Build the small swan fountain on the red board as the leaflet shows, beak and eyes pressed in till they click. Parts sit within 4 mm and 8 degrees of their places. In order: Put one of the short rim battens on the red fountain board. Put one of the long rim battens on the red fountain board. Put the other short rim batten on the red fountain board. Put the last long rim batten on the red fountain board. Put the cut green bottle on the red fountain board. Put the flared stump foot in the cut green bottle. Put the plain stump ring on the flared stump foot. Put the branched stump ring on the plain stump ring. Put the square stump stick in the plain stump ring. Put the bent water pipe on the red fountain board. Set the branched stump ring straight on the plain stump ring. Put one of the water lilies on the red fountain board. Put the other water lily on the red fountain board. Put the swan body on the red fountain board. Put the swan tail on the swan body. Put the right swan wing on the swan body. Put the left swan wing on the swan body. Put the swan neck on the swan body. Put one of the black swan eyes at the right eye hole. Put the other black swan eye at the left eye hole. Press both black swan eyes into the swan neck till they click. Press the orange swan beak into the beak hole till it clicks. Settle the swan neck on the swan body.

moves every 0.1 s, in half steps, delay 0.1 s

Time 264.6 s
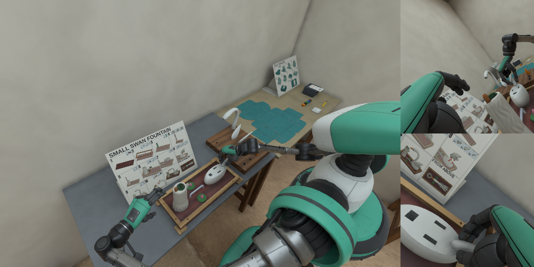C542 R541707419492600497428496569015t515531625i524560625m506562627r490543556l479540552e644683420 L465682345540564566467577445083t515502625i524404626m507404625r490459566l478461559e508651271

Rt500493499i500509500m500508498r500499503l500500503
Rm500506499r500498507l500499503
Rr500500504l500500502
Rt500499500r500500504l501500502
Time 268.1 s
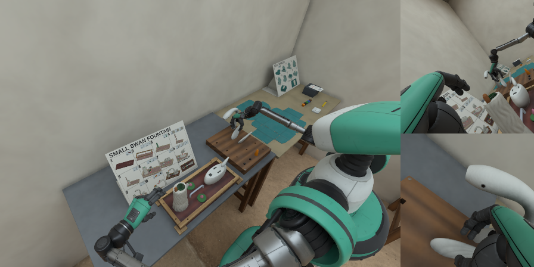C542 R568705490505600492434509574032t515523624i524570625m506571626r490540566l478539560e655667435 L465682345540564566467577445083t515502625i524404626m507404625r490459566l478461559e508651271

R502540500
R500536500
R500522498
hold
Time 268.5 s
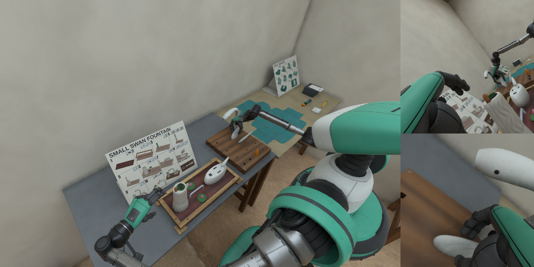C542 R568713490505599491434510575032t515523624i524570625m506571626r490540566l478539560e654669434 L465682345540564566467577445083t515502625i524404626m507404625r490459566l478461559e508651271

hold
hold
Rt500502500i500498500m500497500
Rt500505500i500496500m500494500
hold
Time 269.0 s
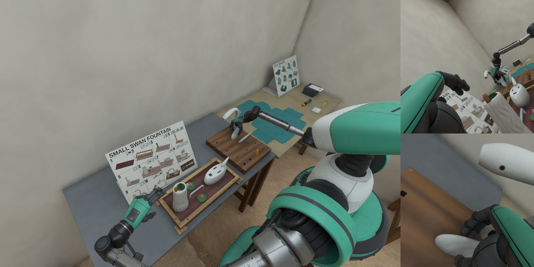C542 R568714490505599491434510575030t515524624i524569625m506569626r490540566l478539560e655669434 L465682345540564566467577445083t515502625i524404626m507404625r490459566l478461559e508651271

Rt500504500i500496500m500494499
Rt500504500i500496500m500494499
Rt500504500i500496500m500495500
Rt500504500i500496500m500496500
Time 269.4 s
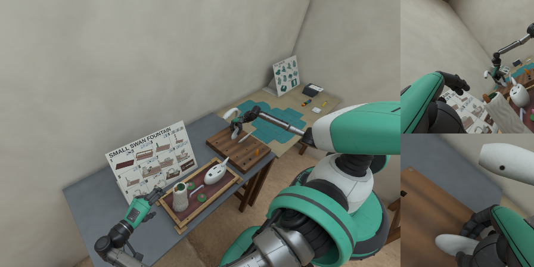C542 R568714490505599491434510575019t515529624i524564625m506562625r490540566l478539560e655669434 L465682345540564566467577445083t515502625i524404626m507404625r490459566l478461559e508651271

Rt500504500i500496500m500496500
Rt500504500i500496500m500499500
Rt500499500i500496500
Ri500495500
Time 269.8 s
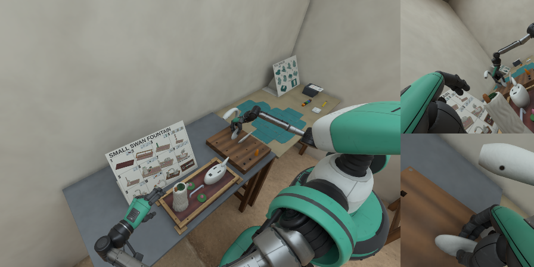C542 R568714490505599491434510575013t515532625i524560625m506560626r490540566l478539560e655669434 L465682345540564566467577445083t515502625i524404626m507404625r490459566l478461559e508651271

Rt500504499i499499500m500497499
Rt501511497i499498499m500495498r500500498l501500498
R500500500t502516495i498497498m500494497r500500497l501500497
Ri499495498m500494497
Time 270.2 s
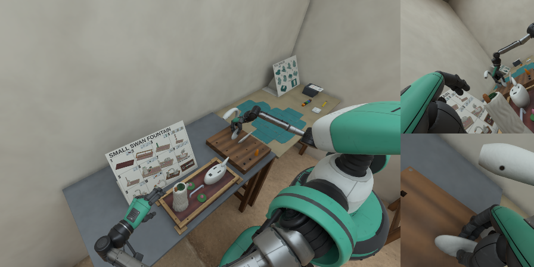C542 R568714490505599491434510575012t515532624i524559625m506559625r490540565l479539559e655669434 L465682345540564566467577445083t515502625i524404626m507404625r490459566l478461559e508651271

R500496500t501513496r500500497l501500497
R500492500i499494498m499493497r500500497
R498474502l501500498e502486508
R500456502r500500497l500500498
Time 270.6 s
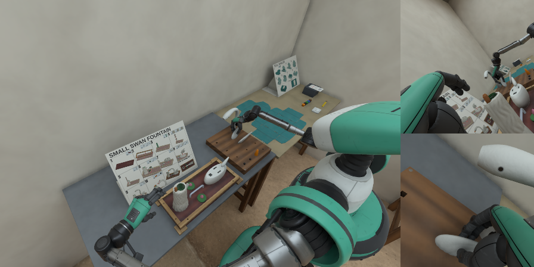C542 R568713490505599491434510575011t515533624i524559625m506559625r490540561l479539556e655669434 L465682345540564566467577445083t515502625i524404626m507404625r490459566l478461559e508651271

R510446492
R517452474r500501497l500500498
R504464444
R488478418502500500500r500501498l500501498
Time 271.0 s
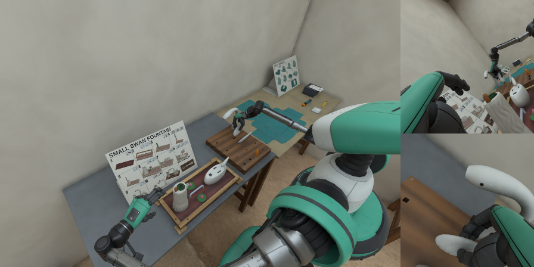C542 R570702487505600492434510575011t515533624i523559625m506559625r490541558l479539553e658666435 L465683345540564566467577445083t515502625i524404626m507404625r490459566l478461559e508651271

R465484407
R450484407
R444482407500498500500r500501499l500501499
R444480409502498502500
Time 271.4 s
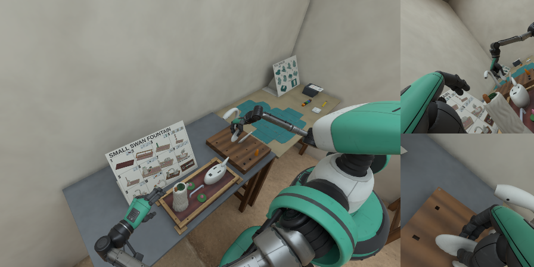C542 R561699467505600493434508575011t515533624i523559625m506559625r490541557l478540552e657669433 L465682345540564566467577445083t515502625i524404626m507404625r490459566l478461559e508651271

R444480409
R444482407r499501499l500501499
R444482407502500500500
R444480409
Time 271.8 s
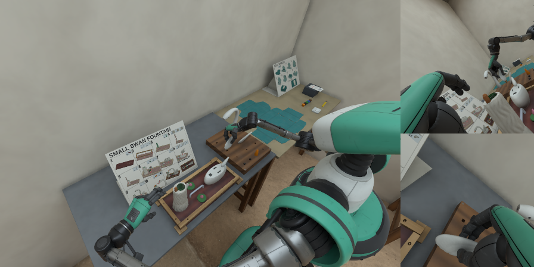C542 R549695447504600494434507575011t515533624i523559625m506559625r490542556l478542551e646673430 L465682345540564566467577445083t515502625i524404626m507404625r490459566l478461559e508651271

R444480409e434502484
R446482409502498502500
R446484411
R450490417502500502500
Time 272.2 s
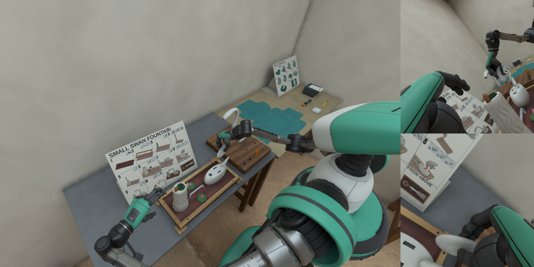C542 R536691427503600496433505574011t515533624i523559625m506559625r490543556l478542551e631674426 L465683345540564566467577445083t515502625i524404626m507404625r490459566l478461559e508651271

R467516445
R483540474
R496532492
R502512500
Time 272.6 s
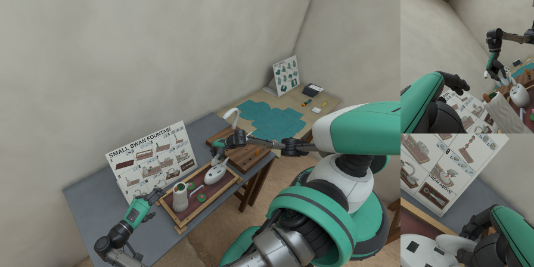C542 R530695417503600497433504575011t515533624i523559625m506559625r490543556l478542551e623675420 L465683344540564566467577445083t515502625i524404626m507404625r490459566l478461559e508651271

hold
hold
Rt500512497l501499502
hold
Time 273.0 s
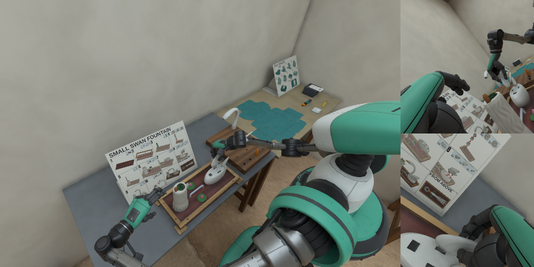C542 R530696417503600497433504574011t515533624i523559625m506559625r490543556l478542551e624676420 L465682345540564566467577445083t515502625i524404626m507404625r490459566l478461559e508651271

hold
Rl501499501
hold
hold
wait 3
